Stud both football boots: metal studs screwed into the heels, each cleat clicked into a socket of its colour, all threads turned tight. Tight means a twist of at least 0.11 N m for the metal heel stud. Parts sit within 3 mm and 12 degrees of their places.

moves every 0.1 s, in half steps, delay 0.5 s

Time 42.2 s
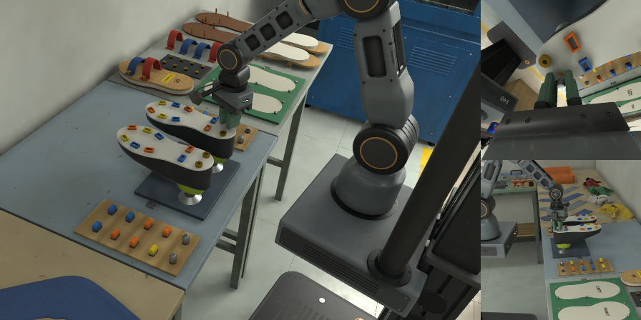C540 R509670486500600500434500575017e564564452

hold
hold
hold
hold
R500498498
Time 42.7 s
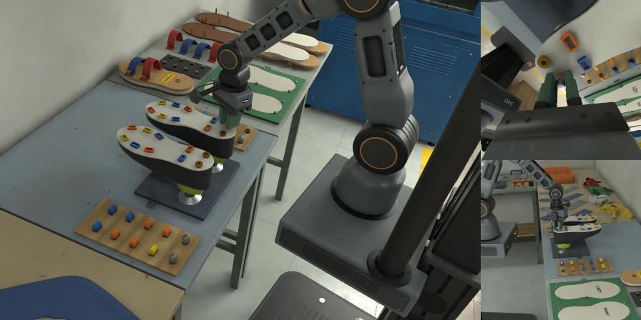C540 R509670486500600500437500578017e564564452

R500484500
R500464502500496500500
R501438506500468500500
R503422514500438500508
R510422524500420500500
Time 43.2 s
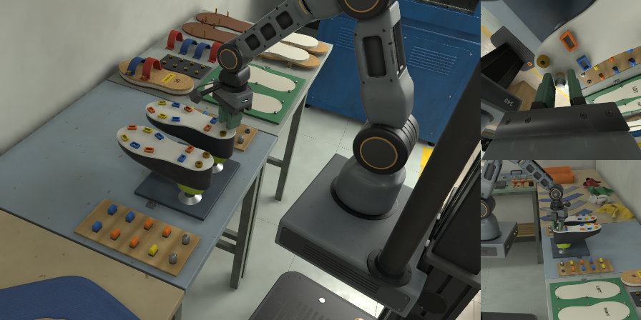C540 R509670486500600500437500578024e564564453

R513432538500410500500
R519458551500406500500
R521484559500406500500
R521510559500406498500
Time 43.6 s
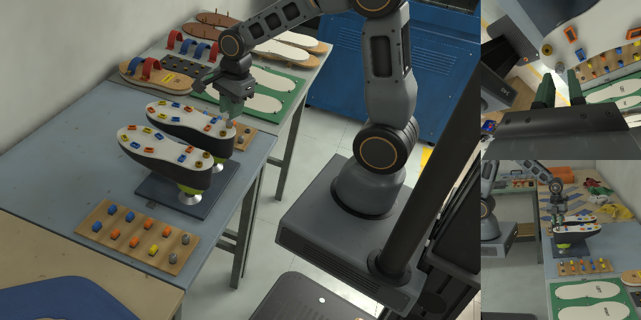C540 R510659487500600500425500566024e568562450

R519532553500406500500
R515548544498404500500
R512554534500404500500
R511558528500406500500
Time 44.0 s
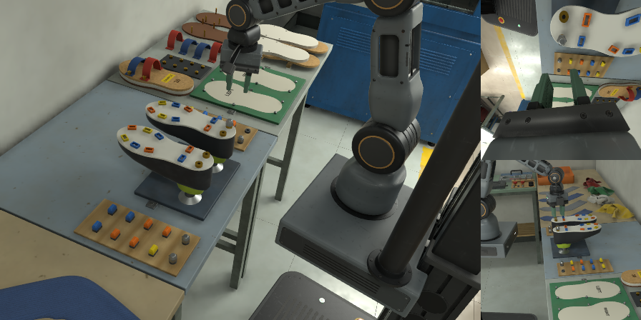C540 R513647496499600501400499503032e574561449

R510562524500406500500
R507566519500406502500
R506570515500406502500
R505574513500404500500
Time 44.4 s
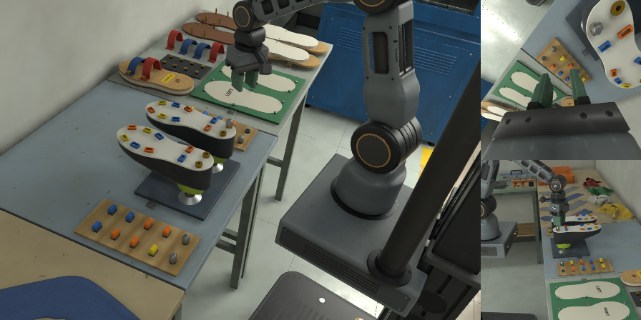C540 R517653506500600500418500443032e571563455

R505580511500406500500
R504586509500414500500
R503586505500426502500
R501568504500458502500
